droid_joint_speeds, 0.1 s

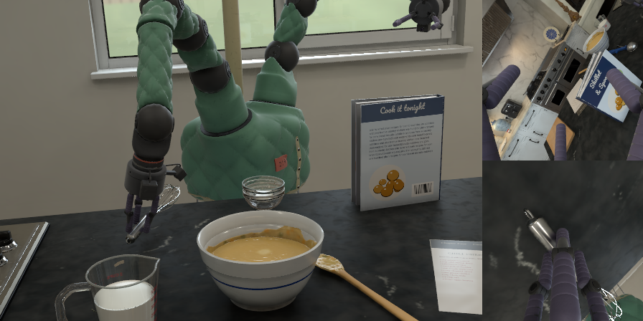R joints 58 27 10 81 -33 55 28, 254 -693 45, -29 -6 -95, -86 -41 29, 30. L joints 7 12 17 91 70 76 35, 550 58 428, 15 -99 -7, -90 -11 -42, 102. Torso joints 261. Camera 1208 -1464 550, -61 73 -30, 78 63 -6

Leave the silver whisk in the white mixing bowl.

[-0.34, -0.24, -0.02, 0.12, -0.15, 0.05, -0.17, 1.00, 0.00, 0.01, 0.00, -0.01, 0.00, 0.00, 0.00, 0.00, 0.000]
